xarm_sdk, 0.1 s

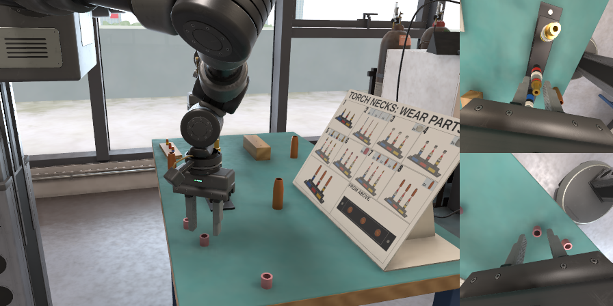R 352 -310 42, 1 0 -100, -83 56 -1, 42. L 420 -7 138, 0 0 -100, -100 -1 0, 29. Base. Camera 240 -972 414, 23 92 -31, 97 -24 1
right.set_servo_cartesian([351.9, -310.3, 41.9, -179.6, 0.0, -123.7])
right.set_gripper_position(321)
left.set_servo_cartesian([420.3, -6.7, 138.0, -179.8, 0.0, -89.3])
left.set_gripper_position(221)
base.move(0.0, 0.0, 0.0)

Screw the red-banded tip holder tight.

right.set_servo_cartesian([351.9, -310.3, 41.7, -179.6, 0.0, -123.8])
left.set_servo_cartesian([419.5, -6.7, 137.8, -179.8, 0.0, -61.3])
